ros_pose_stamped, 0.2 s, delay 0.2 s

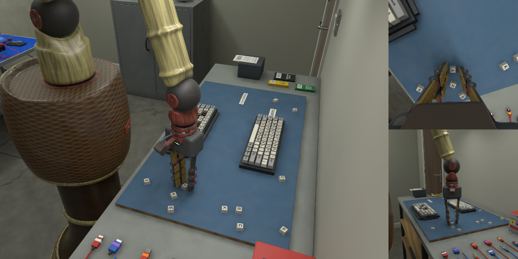R 438 -246 38, 0 0 -100, 83 -55 0, 28. Base. Camera 531 -876 657, -9 82 -57, 99 11 0
pose: {position: {x: 0.4379, y: -0.2458, z: 0.0377}, orientation: {x: -0.881, y: -0.472, z: -0.001, w: 0.002}}
gripper: {position: 0.0280}
base: {forward: 0.0000, left: 0.0000, turn_left: 0.000}

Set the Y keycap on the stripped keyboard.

pose: {position: {x: 0.4375, y: -0.2457, z: 0.0373}, orientation: {x: -0.881, y: -0.473, z: -0.001, w: 0.002}}
gripper: {position: 0.0100}
